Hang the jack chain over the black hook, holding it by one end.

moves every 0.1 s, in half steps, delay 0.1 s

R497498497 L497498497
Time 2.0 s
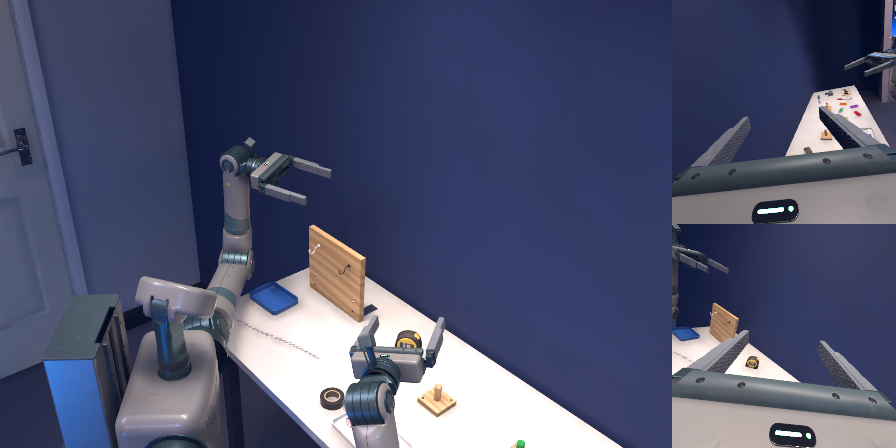C529 R539712532533507594593479469128e525780426 L490701661589507454454515413128e425780688

R497496497 L497496497
R497492499e501496502 L497492497e500494500
R499484498e501488502 L497484499e500486500
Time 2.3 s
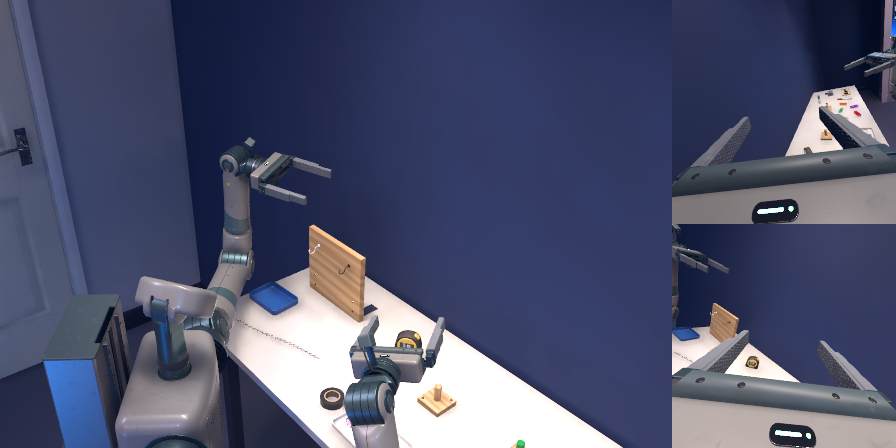C529 R539712532533507594593479469128e525780426 L490701661589507454454515413128e425780688

R499476498e501480502 L499474498e500478500
R499466496e500470500 L499466498e502470499
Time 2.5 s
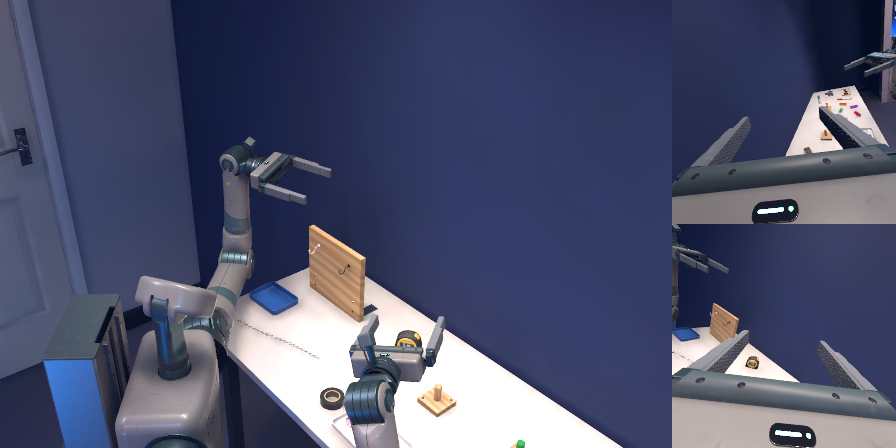C529 R539711532533507594593479469128e525779426 L490700661589507454454515413128e425779688

R497458497e500462500 L499456496e502460499
R497448497e500452500 L497448497e500452500
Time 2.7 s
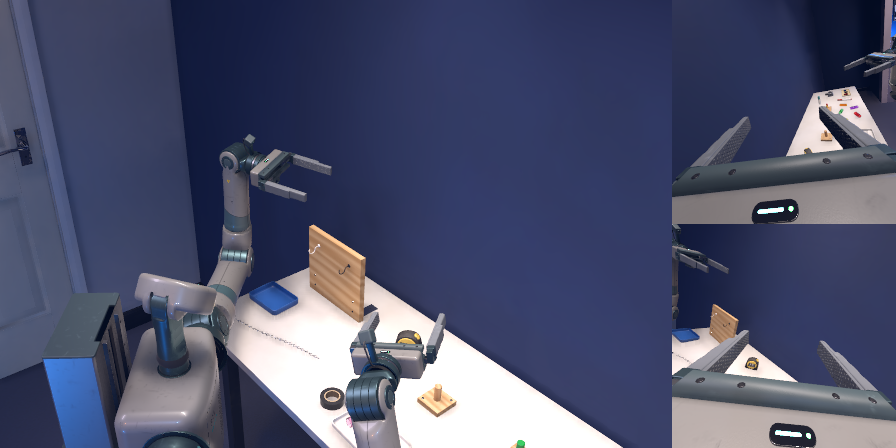C529 R540709532533507594593479469128e525777426 L490698661589507454454515413128e425777688

R497442497e501444502 L497440497e498444501
R497434499e503438503 L497432497e496436501
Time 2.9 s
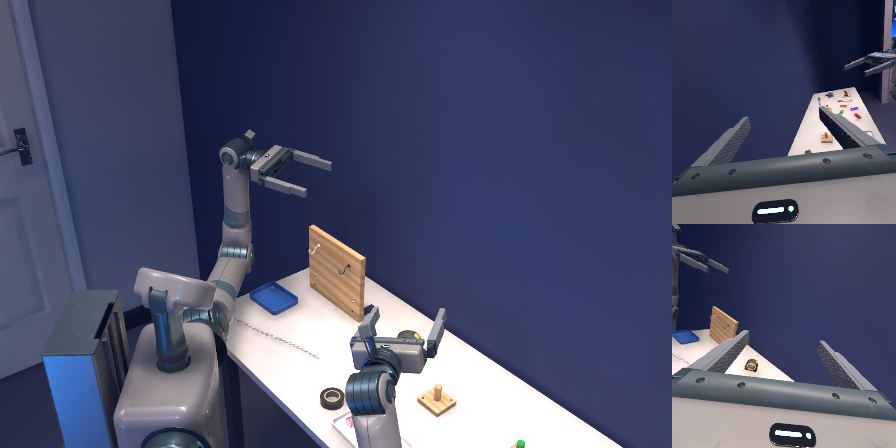C529 R539706532533507594593479469128e525773426 L490694661589507454454515413128e425773688

R497434499e503438503 L497432497e496436501
R497438499e501442504 L497436497e498440501
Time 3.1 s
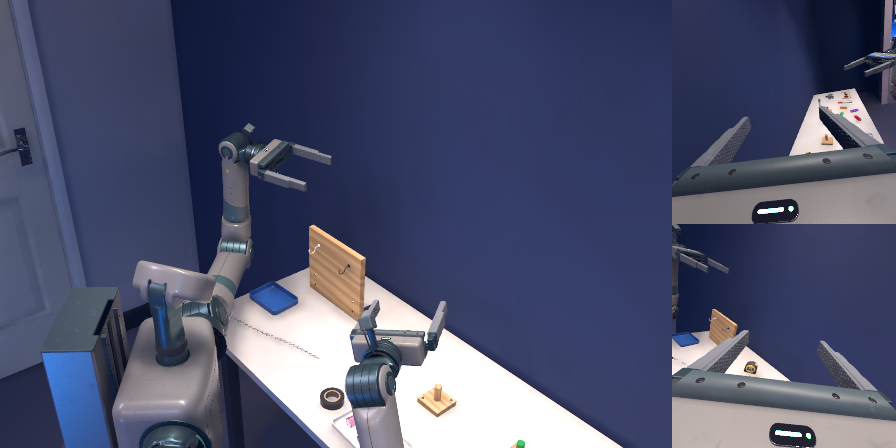C529 R539701532533507594593479469128e525769426 L490689661589507454454515413128e425768689

R497440497e501444502 L497438499e500442500
R499440496e500444500 L497440499e502444499
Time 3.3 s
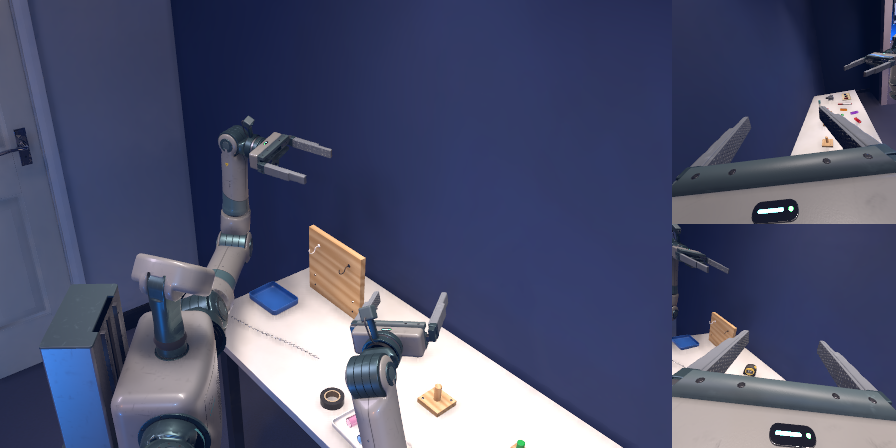C529 R539696532533507594593479469128e526764426 L490684661589507454453515413128e425763689

R499440496e500444500 L497440499e502444499
R499440496e500444500 L497440497e500444500
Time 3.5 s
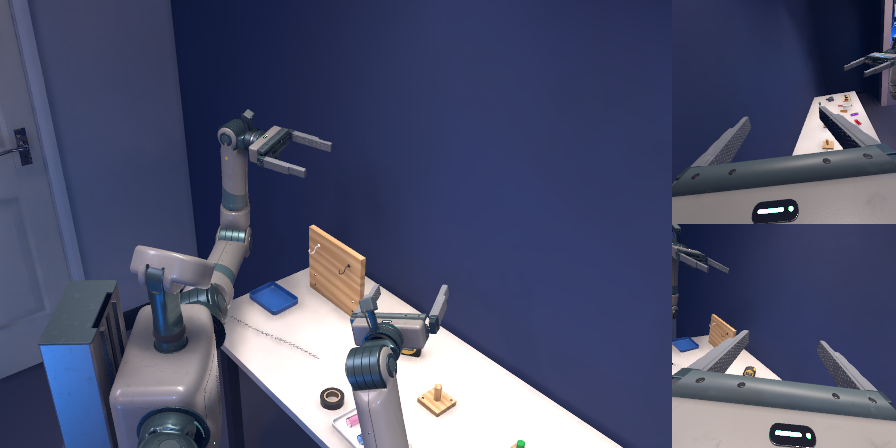C529 R539692532533507594593479469128e526759426 L490680661589507454453515413128e425759689

R497442497e501446502 L497442497e500446500
R497444497e501448502 L497444497e500448500
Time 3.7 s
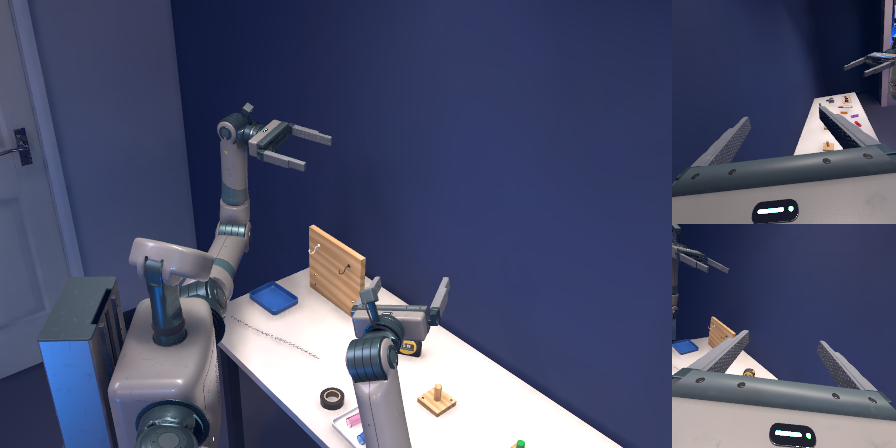C529 R540687532533507594593479469128e525755426 L490675661589507454454515413128e425754689

R497446497e501450502 L497446497e500450500
R497446499e501450502 L499444496e500448500
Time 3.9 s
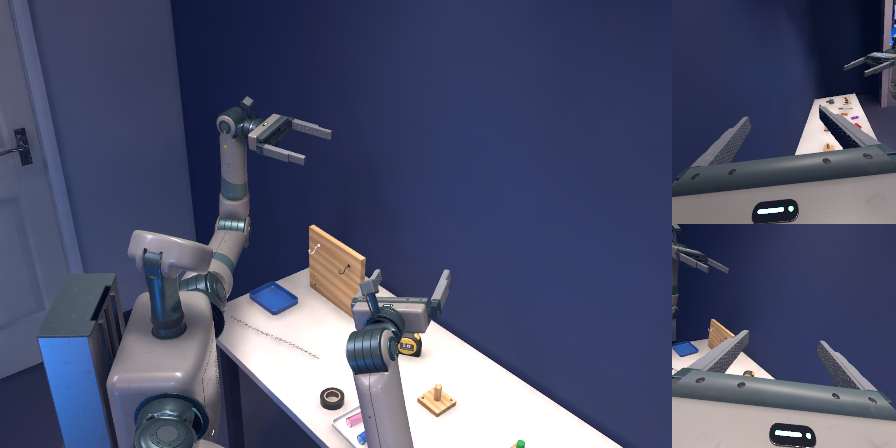C529 R540683532533507594593479469128e526751426 L490671661589507454454515413128e425750689

R497444499e501448502 L499444496e500448500
R497444499e500448500 L497444497e500446500
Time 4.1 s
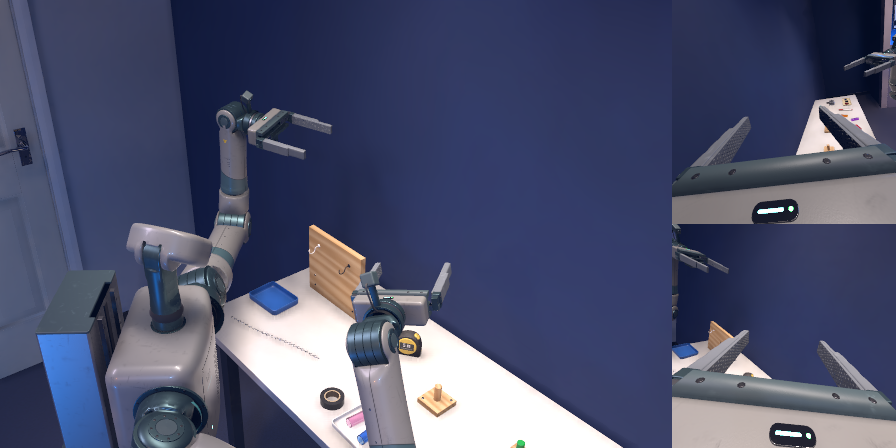C529 R540679532533507594593479469128e526747426 L490667661589507454454515413128e425746689

R497444497e500448500 L497444497e500448500
R497446497e500450500 L497446497e502450499
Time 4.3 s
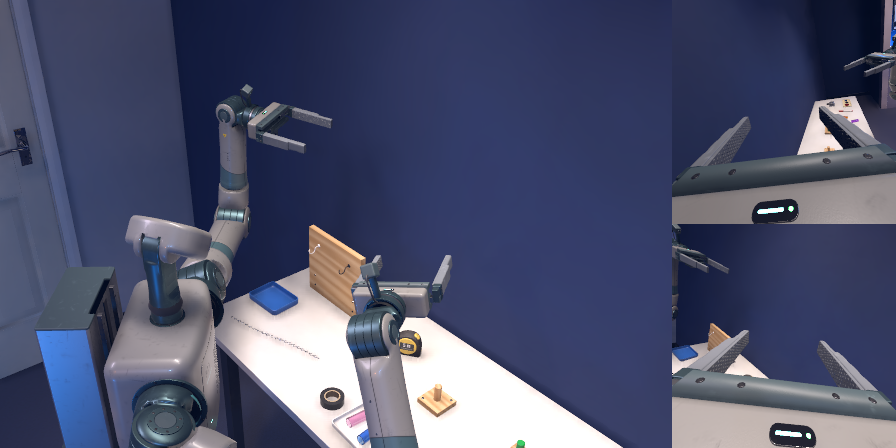C529 R540675532533507594593479469128e526742426 L490663661589507454454515413128e425742689

R497446497e500450500 L497446497e502450499
R497446497e501450502 L497444497e502448499
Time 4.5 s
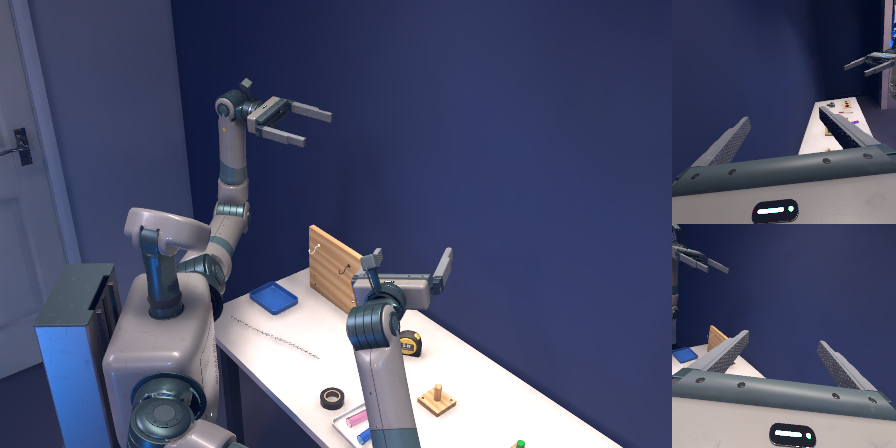C529 R539670532533507594593479469128e526738426 L490659661589507454454515413128e425738689

R499444496e501448502 L497442499e500446500
R497446497e501450502 L497446499e500448500
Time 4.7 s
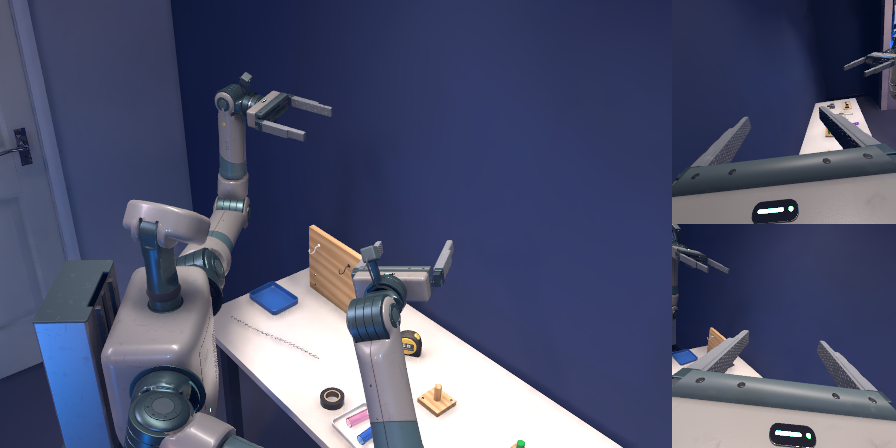C529 R539666532533507594593479469128e526734426 L490655661589507454454515413128e425734689

R497446497e501450502 L497446497e500448500
R497448497e500452500 L497448497e502452499
